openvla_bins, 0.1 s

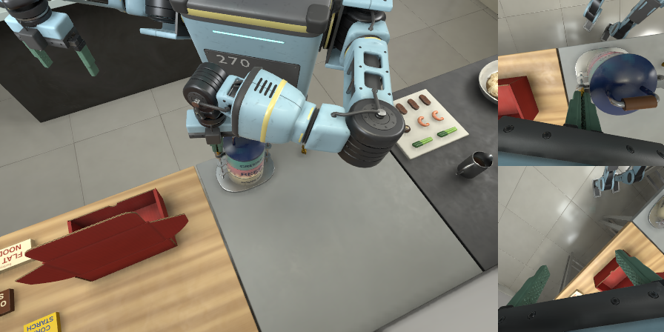R -411 -231 673, 1 48 88, 97 21 -12, 110. L -80 -50 742, 0 48 88, 100 -5 2, 3. Base. Camera 817, -1 -48 -88

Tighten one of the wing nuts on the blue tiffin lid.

128 128 128 128 128 128 255 128 128 128 128 149 167 1 128 128 128
